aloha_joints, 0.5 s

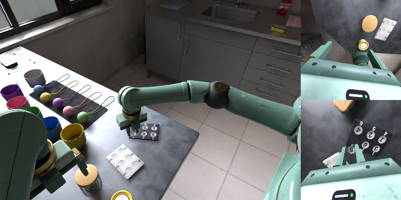R joints 106 -4 -101 43 125 -99 98, 649 -7 44, 10 -3 -99, -35 -94 -1, 25. L joints 130 51 -95 87 158 -136 90, 527 314 239, -1 -1 -100, 0 -100 1, 110. Torso joints 230. Camera 248 306 689, 50 -53 -68, -73 -68 -1
[2.272, 0.884, -1.656, 1.526, 2.766, -2.372, 1.567, 1.00, 1.856, -0.075, -1.755, 0.750, 2.184, -1.727, 1.712, 0.23, 0.230]

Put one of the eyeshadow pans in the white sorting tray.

[2.274, 0.882, -1.657, 1.526, 2.767, -2.373, 1.568, 1.00, 1.854, -0.161, -1.750, 0.880, 2.163, -1.688, 1.598, 0.20, 0.229]
